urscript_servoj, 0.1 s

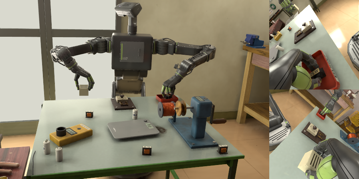R joints 76 56 -65 79 116 -93 -74, 475 -287 113, 0 0 -100, -17 99 0, 44, tips 16 19 124, 22 78 125, 4 78 125, -12 77 122, -28 74 109. L joints 83 78 -96 123 102 -48 -36, 357 224 30, 1 0 -100, -29 96 0, 22, tips 16 -26 124, 24 -63 125, 7 -63 125, -10 -43 56, -22 -42 51. Torso joints 231. Base. Camera 1995 -90 607, -95 6 -31, 5 100 4
servoj([1.3295, 0.9699, -1.1286, 1.3817, 2.0198, -1.6223, -1.2912]) # right
rq_move(137) # right
set_thumb([0.016, 0.019, 0.124]) # right
set_index([0.022, 0.078, 0.125]) # right
set_middle([0.004, 0.078, 0.125]) # right
set_ring([-0.012, 0.077, 0.122]) # right
set_little([-0.028, 0.074, 0.109]) # right
servoj([1.4471, 1.3548, -1.6693, 2.1553, 1.7887, -0.8376, -0.6267]) # left
rq_move(197) # left
set_thumb([0.016, -0.026, 0.124]) # left
set_index([0.024, -0.063, 0.125]) # left
set_middle([0.007, -0.063, 0.125]) # left
set_ring([-0.010, -0.043, 0.056]) # left
set_little([-0.022, -0.042, 0.051]) # left
set_torso([0.231])
set_base([0.000, 0.000, 0.0000])

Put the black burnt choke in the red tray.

rq_move(176) # right
set_thumb([0.019, 0.062, 0.107]) # right
set_index([0.020, 0.053, 0.119]) # right
set_middle([0.005, 0.064, 0.122]) # right
set_ring([-0.012, 0.071, 0.121]) # right
set_little([-0.028, 0.073, 0.109]) # right
servoj([1.4447, 1.3554, -1.6701, 2.1542, 1.7891, -0.8358, -0.6296]) # left
rq_move(234) # left
set_thumb([0.016, -0.027, 0.124]) # left
set_middle([0.006, -0.063, 0.125]) # left
set_ring([-0.010, -0.042, 0.056]) # left
set_little([-0.021, -0.041, 0.052]) # left
